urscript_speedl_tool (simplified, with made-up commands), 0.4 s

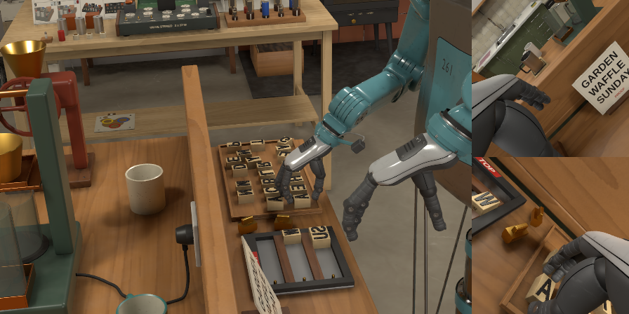R 105 821 1454, 0 100 1, -100 0 -9, 40, tips 15 19 125, 22 75 126, 4 74 125. L 186 541 867, 0 100 0, 100 0 2, 96, tips 15 12 123, 21 -106 124, 4 -106 125. Base. Camera 853, -2 44 90, 100 5 0

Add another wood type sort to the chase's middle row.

right: speedl(in_tool([0.000, 0.000, 0.000, 0.00, 0.00, 0.00]), a=5)
right: rq_move(176)
right: set_thumb([0.000, 0.016, 0.000])
right: set_index([0.000, -0.018, -0.002])
right: set_middle([0.000, -0.008, 0.000])
left: speedl(in_tool([0.000, 0.000, 0.000, 0.00, 0.00, 0.00]), a=5)
left: rq_move(0)
left: set_thumb([0.000, 0.000, 0.000])
left: set_index([0.000, 0.000, 0.000])
left: set_middle([0.000, 0.000, 0.000])
set_base([0.000, 0.000, 0.000])
